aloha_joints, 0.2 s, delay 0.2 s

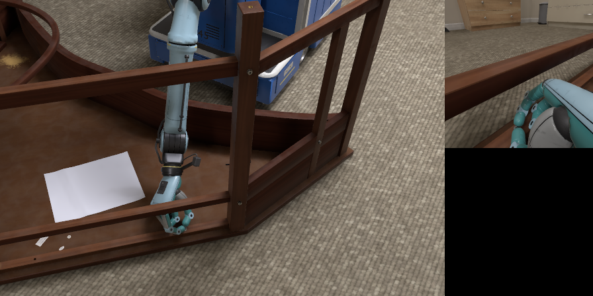R joints -18 101 34 19 -20 -24 61, 972 312 42, 8 56 -82, 99 -15 -1, 0, tips 21 44 128, 26 66 131, 7 52 84, -11 48 74, -25 47 68. Camera 1666 823 1287, -60 -34 -72, -51 86 2
[-0.312, 1.764, 0.588, 0.339, -0.348, -0.414, 1.060, 0.00, 0.021, 0.044, 0.128, 0.026, 0.066, 0.131, 0.007, 0.052, 0.084, -0.011, 0.048, 0.074, -0.025, 0.047, 0.068]

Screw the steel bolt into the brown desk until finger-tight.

[-0.437, 1.739, 0.596, 0.395, 0.570, -0.483, 0.568, 0.00, 0.022, 0.056, 0.122, 0.025, 0.053, 0.122, 0.008, 0.052, 0.077, -0.012, 0.049, 0.069, -0.024, 0.048, 0.063]
